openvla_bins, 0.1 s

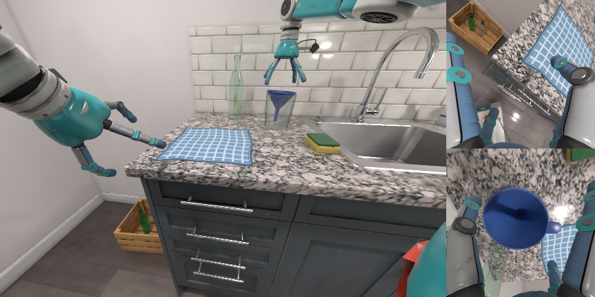R 229 -265 584, 0 87 50, -89 22 -40, 126, tips 0 -72 123, 96 0 108, 0 73 123, -95 0 109. L -207 -10 304, 10 39 92, 11 -92 38, 105, tips 0 59 123, 95 0 110, 0 -59 123, -92 0 112. Camera 225, 0 -89 -46

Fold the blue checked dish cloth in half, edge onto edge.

117 130 120 128 118 123 255 128 128 128 128 128 128 128 128 128 128 128 128 128 128 128 128 128 128 213 128 128 128 128 128 128 128 128 128 128 128 128
